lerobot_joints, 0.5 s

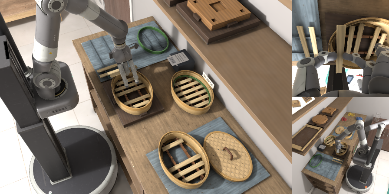R joints 9 11 21 132 -26 45 98, 440 50 948, 2 -9 -100, 7 -99 9, 14, tips 0 -21 158, 30 107 169, 0 16 160, -30 108 169. Torso joints 752. Base. Camera 148 -1014 2134, 23 57 -79, 93 -37 0
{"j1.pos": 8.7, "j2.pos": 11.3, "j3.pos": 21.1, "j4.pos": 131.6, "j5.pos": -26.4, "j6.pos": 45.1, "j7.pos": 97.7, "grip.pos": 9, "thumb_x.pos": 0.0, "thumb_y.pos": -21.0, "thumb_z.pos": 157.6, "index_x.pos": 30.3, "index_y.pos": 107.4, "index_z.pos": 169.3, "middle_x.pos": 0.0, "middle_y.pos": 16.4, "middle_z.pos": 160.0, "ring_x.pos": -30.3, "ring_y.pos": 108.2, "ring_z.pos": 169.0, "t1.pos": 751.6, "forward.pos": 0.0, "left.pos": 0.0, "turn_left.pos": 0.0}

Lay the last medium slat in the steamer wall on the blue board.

{"j1.pos": 23.5, "j2.pos": 13.5, "j3.pos": 13.0, "j4.pos": 126.9, "j5.pos": -23.3, "j6.pos": 45.1, "j7.pos": 71.9, "grip.pos": 0, "thumb_x.pos": 0.0, "thumb_y.pos": -19.4, "thumb_z.pos": 157.0, "index_x.pos": 30.3, "index_y.pos": 107.5, "index_z.pos": 169.2, "middle_x.pos": 0.0, "middle_y.pos": 13.8, "middle_z.pos": 158.7, "ring_x.pos": -30.3, "ring_y.pos": 108.6, "ring_z.pos": 169.5, "t1.pos": 751.6, "forward.pos": -0.1, "left.pos": 0.0, "turn_left.pos": 0.0}
